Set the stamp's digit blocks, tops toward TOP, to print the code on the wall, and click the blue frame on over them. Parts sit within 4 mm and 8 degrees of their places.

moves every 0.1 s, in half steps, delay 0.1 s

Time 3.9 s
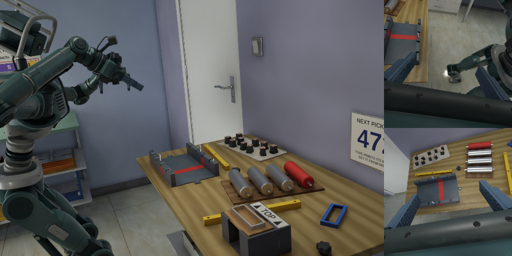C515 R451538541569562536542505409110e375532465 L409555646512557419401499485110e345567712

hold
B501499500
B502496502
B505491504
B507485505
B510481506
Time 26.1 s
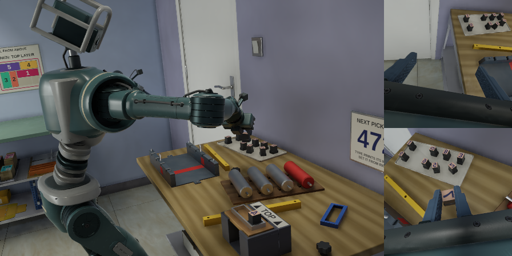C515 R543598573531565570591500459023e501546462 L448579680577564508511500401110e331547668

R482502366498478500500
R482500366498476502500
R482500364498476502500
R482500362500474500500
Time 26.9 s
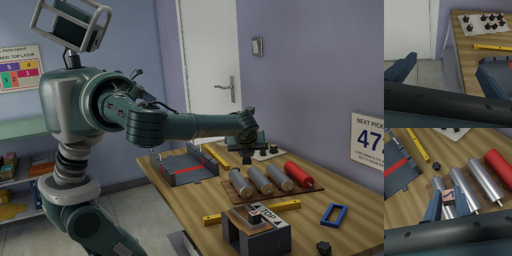C515 R536597520508564576599500490023e471546438 L448579680577564509511500401110e331547668

R480500360500476502500e464506487
R480498360498476502500e480506494
R480498358498474500500
R480496360500474500500
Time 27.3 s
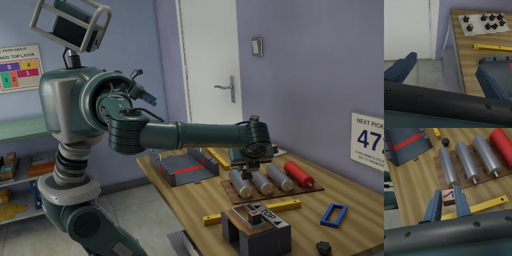C515 R531597489493564576600500509023e462547435 L448579680577564509511500401110e331546668

R480496360500476502500
R480498368498476502500
R482508378498476502500
R487522412500480502500
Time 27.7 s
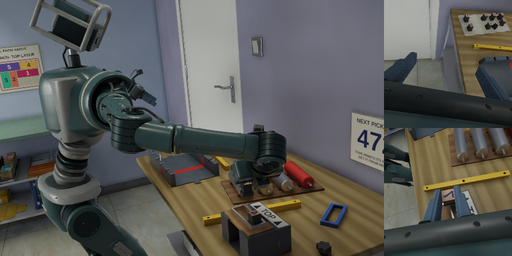C515 R526597461480564574596500526023e468546437 L448579680577564509511500401110e331546668

R493534454500486502500
R498530484498492500500
R500516496
hold
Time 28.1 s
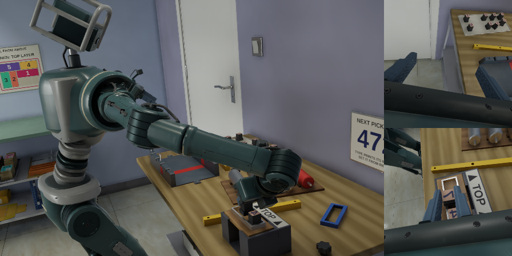C515 R525602452473564572594500535023e474546440 L448579680576564509511500401110e331546668

hold
R500500500
R502500498
R504498496502498500500
R506500496
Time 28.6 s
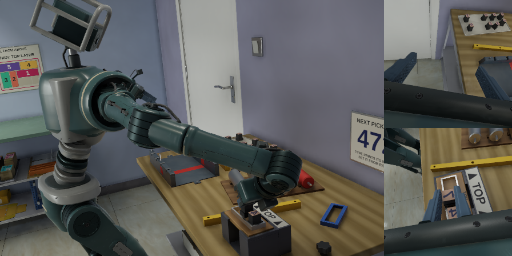C515 R525603451474564572594500535023e474546440 L448579680577564509511500401110e331546668

R506502496
R504506498
R502508498
R502510500e504508502
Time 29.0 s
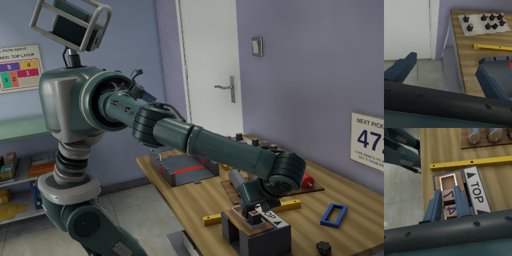C515 R527604451473564572593500535023e477546441 L448579680577564509511500401110e331546668

R502510498
R500510498
R500510498
hold
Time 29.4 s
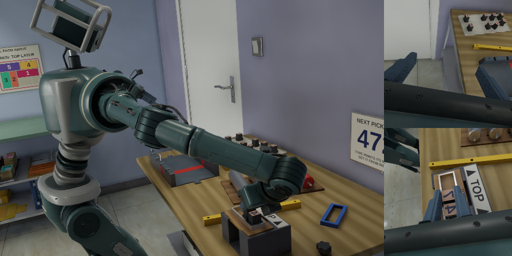C515 R527605451473564572594500535023e477547442 L448579680577564509511500401110e331547668

R500504500
hold
hold
R500500500500500500513
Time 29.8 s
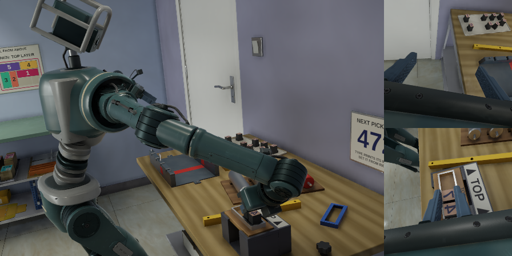C515 R527606451473564572594500535023e478547442 L448579680577564509511500401110e331547668

hold
hold
hold
hold
R500488500500502500500
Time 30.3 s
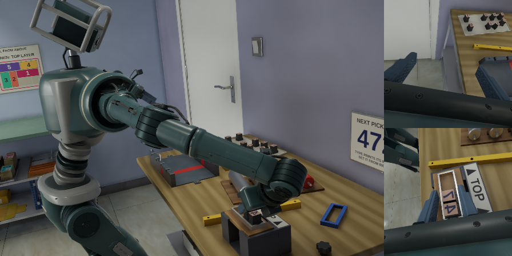C515 R527606451473564572594500535036e478547442 L448579680577564509511500401110e331547668

R502470500500506500500
R508460522498516500500
R517460554496528498500
R525474586494536498500
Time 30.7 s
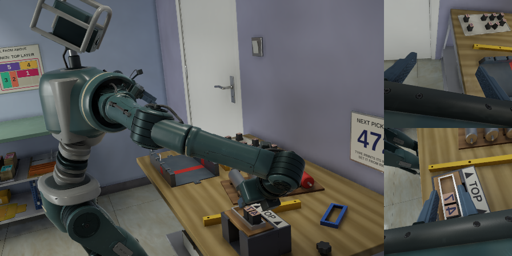C515 R528600454479565573596500528036e470547438 L448579680576564509511500401110e331547668

R528494610494538498500
R532506625494540498500e456502485
R534508627496542500500e472500492
R534506627496542500500e492496498
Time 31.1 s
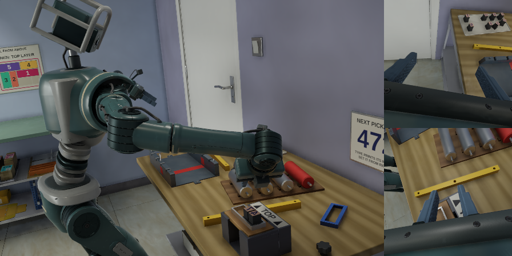C515 R534599477499568573600500501036e461547435 L448579680576564509511500401110e331547668

R534504627496540500500e508490502
R534504627496540500500e524488506
R532506627496540502500
R530504623496540502500
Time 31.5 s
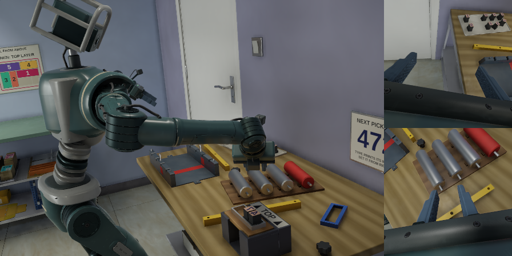C515 R540599499516571569597501475036e463545435 L448579680577564509511501401110e331546668

R528504616496538502500
R528502610498536502500
R526500608498534502500
R526500606498534502500
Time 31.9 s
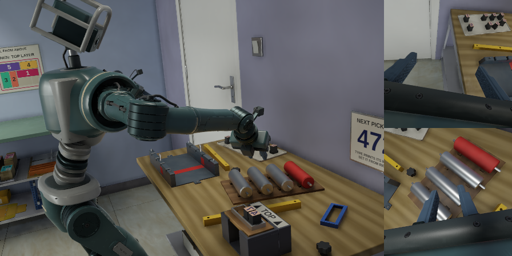C515 R546600523532574559587502450036e476542441 L448579680577564509511500401110e331546668

R526502610496538502500
R530502617496540502500
R530502621496542502500
R530504621498542502500e592520622
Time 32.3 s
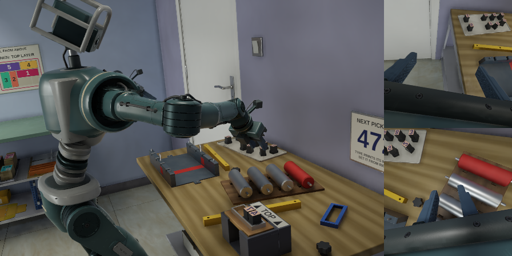C515 R552601550545577545569502428036e499548461 L448579680576564509511501401110e331546668

R528506620498542504500
R528508620496542504500
R526514620496540504500
R524520620498540504500
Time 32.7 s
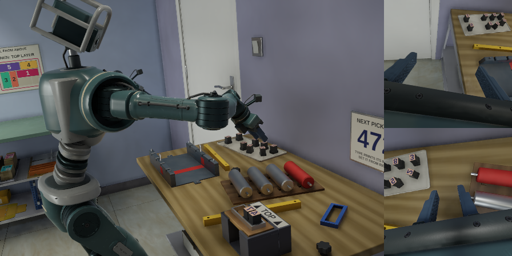C515 R558602575554579528545501411036e514552491 L448579680576564509511501401110e331546668

R522532616498540504500
R520540612498538504500e495520662
R518548600498536504500e479516656
R517552584500532504500e466524637
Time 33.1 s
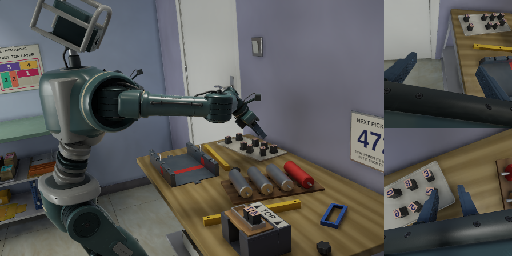C515 R563608596557581513521500402036e515556517 L448579680576564509511501401110e331546668

R509552552500524504500e466524597
R504546520500516504500
R502528502500508502500
hold
